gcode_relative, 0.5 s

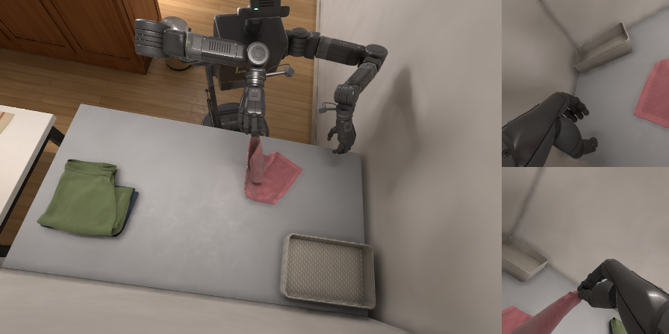R 522 -118 366, 45 -8 -89, 84 -30 45, 0, tips 17 44 125, 22 52 126, 8 51 126, -12 47 122, -27 49 110. L 539 248 170, 0 0 -100, -100 -9 0, 45, tips 15 -17 124, 21 -77 125, 4 -77 125, -12 -77 122, -27 -80 109. Base. Camera 873 -311 1039, -33 20 -92, 25 96 12

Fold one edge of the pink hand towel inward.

T1 G91 G1 X-10.1 Y-33.2 Z-35.3 A3.7 B4.1 C-0.1 S0.0
T2 G91 G1 X-3.5 Y-6.9 Z2.6 A0.0 B0.1 C-1.1 S45.3
